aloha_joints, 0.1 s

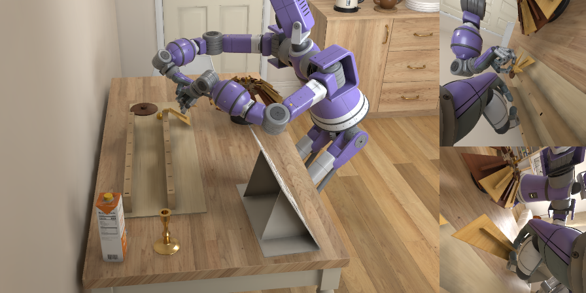R joints 118 40 -89 63 -44 99 30, 538 -158 187, 16 55 -82, -96 26 -1, 0, tips 17 36 106, 19 55 108, 7 45 63, -10 43 56. L joints 100 20 -55 84 -102 66 114, 617 -50 217, 56 -15 -82, 28 96 1, 5, tips 18 -33 107, 18 -62 108, 7 -44 75, -10 -40 66. Torso joints 364. Base. Camera 1241 1735 1147, -35 -79 -50, -91 41 1
[1.740, 0.341, -0.954, 1.461, -1.783, 1.157, 1.992, 0.05, 0.018, -0.033, 0.107, 0.018, -0.062, 0.108, 0.007, -0.044, 0.075, -0.010, -0.040, 0.066, 2.065, 0.692, -1.550, 1.106, -0.766, 1.730, 0.529, 0.00, 0.017, 0.036, 0.106, 0.019, 0.055, 0.108, 0.007, 0.045, 0.063, -0.010, 0.043, 0.056, 0.364, 0.000, 0.000, 0.000]

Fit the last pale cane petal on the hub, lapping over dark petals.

[1.742, 0.339, -0.956, 1.462, -1.787, 1.158, 1.997, 0.05, 0.018, -0.032, 0.106, 0.018, -0.062, 0.108, 0.006, -0.044, 0.075, -0.010, -0.040, 0.066, 2.065, 0.696, -1.550, 1.108, -0.766, 1.730, 0.527, 0.00, 0.020, 0.054, 0.095, 0.022, 0.039, 0.097, 0.007, 0.045, 0.062, -0.010, 0.042, 0.056, 0.364, -0.014, -0.032, 0.000]
